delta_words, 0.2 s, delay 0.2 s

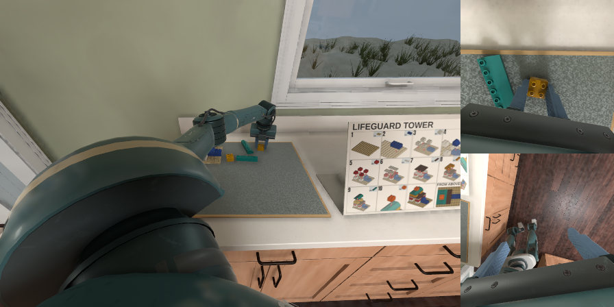R 445 33 -124, 0 100 0, 54 0 -84, 110. L 151 470 684, 5 98 21, 98 0 -21, 31. Base. Head 57 37. Camera 499, 0 60 80, 100 0 0

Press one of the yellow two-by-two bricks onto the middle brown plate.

R right 0 L left 4 up 5 cw 1 close 31
